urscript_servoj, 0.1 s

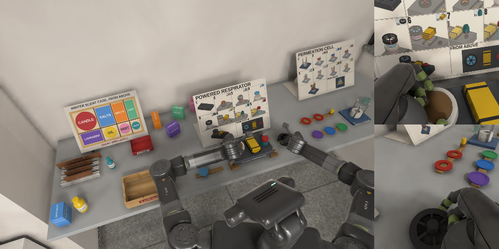R joints 78 38 -93 77 -148 58 -53, 678 -244 19, 45 33 -83, 59 -81 0, 48, tips 15 4 124, 15 88 123, 6 45 63, -10 43 55, -22 42 51. L joints 73 27 -77 102 31 -78 116, 567 26 93, 27 -47 -84, -86 -51 2, 32, tips 16 -14 109, 15 -79 110, 6 -43 74, -10 -40 66, -22 -39 59. Torso joints 311. Base. Camera -163 139 1053, 66 13 -74, 10 -99 -8
servoj([1.3600, 0.6574, -1.6228, 1.3507, -2.5750, 1.0065, -0.9208]) # right
rq_move(128) # right
set_thumb([0.015, 0.004, 0.124]) # right
set_index([0.015, 0.088, 0.123]) # right
set_middle([0.006, 0.045, 0.063]) # right
set_ring([-0.010, 0.043, 0.055]) # right
set_little([-0.022, 0.042, 0.051]) # right
servoj([1.2747, 0.4746, -1.3477, 1.7756, 0.5442, -1.3615, 2.0249]) # left
rq_move(169) # left
set_thumb([0.016, -0.014, 0.109]) # left
set_index([0.015, -0.079, 0.110]) # left
set_middle([0.006, -0.043, 0.074]) # left
set_ring([-0.010, -0.040, 0.066]) # left
set_little([-0.022, -0.039, 0.059]) # left
set_torso([0.311])
set_base([0.000, 0.000, 0.0000])

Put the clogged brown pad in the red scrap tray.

servoj([1.3581, 0.6545, -1.6231, 1.3436, -2.5749, 1.0025, -0.9214]) # right
rq_move(169) # right
set_thumb([0.016, 0.027, 0.123]) # right
set_index([0.017, 0.066, 0.120]) # right
set_ring([-0.010, 0.044, 0.055]) # right
servoj([1.2718, 0.4753, -1.3582, 1.7713, 0.5368, -1.3510, 2.0325]) # left
rq_move(168) # left
set_middle([0.006, -0.044, 0.075]) # left
set_little([-0.021, -0.039, 0.059]) # left
set_base([0.000, 0.000, -0.0001])
